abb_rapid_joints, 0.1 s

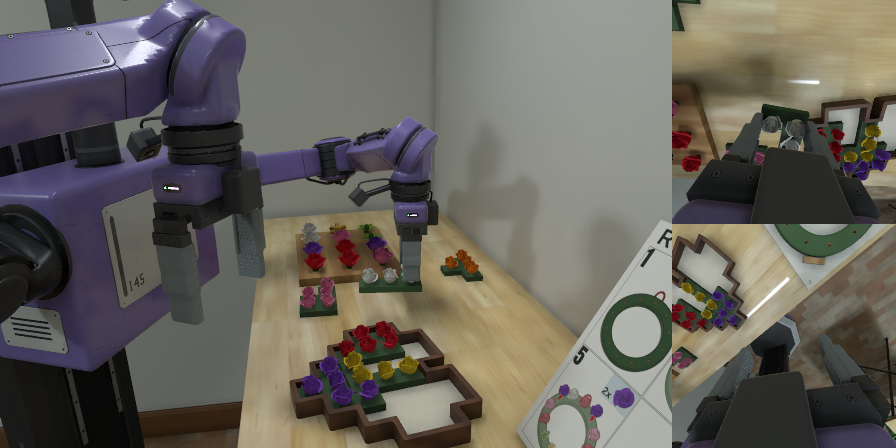R joints 154 57 59 119 -9 -120 102, 369 -216 1009, 0 0 -100, -10 -99 0, 94. L joints 88 52 104 108 -41 -128 116, 478 207 864, -1 0 -100, 25 -97 -1, 59. Torso joints 587. Base. Camera 617 -608 1208, -30 90 -30, 95 30 -5
T_ROB_R: MoveAbsJ [154.1,56.7,58.6,119.2,-9.5,-119.8,102.1], vmax, fine, tool0;
T_ROB_R: g_MoveTo 94.0;
T_ROB_L: MoveAbsJ [87.9,52.3,103.7,107.6,-41.3,-128.3,115.9], vmax, fine, tool0;
T_ROB_L: g_MoveTo 59.2;
Set_torso [587.5];
Set_base [0.0,0.0,0.0];

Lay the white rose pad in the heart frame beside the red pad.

T_ROB_R: MoveAbsJ [154.3,56.7,58.4,119.1,-9.4,-119.7,102.0], vmax, fine, tool0;
T_ROB_L: MoveAbsJ [91.0,39.2,99.8,99.9,-43.4,-124.6,130.0], vmax, fine, tool0;
T_ROB_L: g_MoveTo 54.5;
